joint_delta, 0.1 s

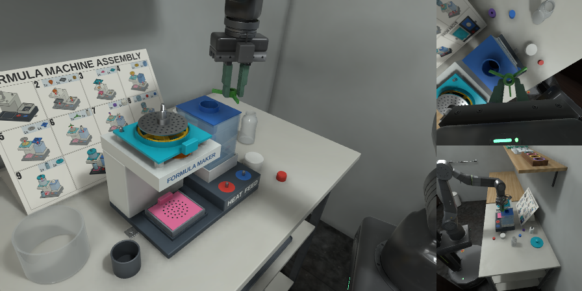R joints -1 24 80 0 76 46, 526 -62 259, 0 -1 -100, -71 -71 0, 23. Torso joints 425. Base. Camera 286 524 516, 34 -77 -54, -88 -46 9

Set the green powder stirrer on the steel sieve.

R444507462500531551489 B500500500
